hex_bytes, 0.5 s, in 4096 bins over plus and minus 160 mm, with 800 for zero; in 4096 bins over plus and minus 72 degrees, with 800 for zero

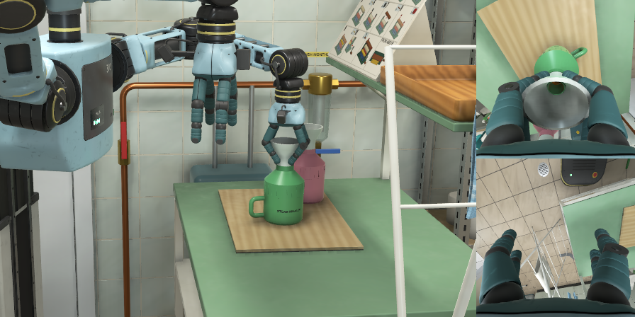R -32 271 1225, 0 100 0, 13 0 99, 112, tips 19 -66 131, 19 66 131, -19 66 131, -19 -66 131. L 119 469 1790, 0 100 0, -97 0 23, 17, tips 20 17 129, 19 -16 129, -19 -14 129, -19 16 129. Base. Camera 632, 0 26 97, 100 -2 0

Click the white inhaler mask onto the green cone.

80B8027FC80080080000080080080080080080080080080080080080080280B7FA800800800FD2800800800800800800800800800800800800800800800
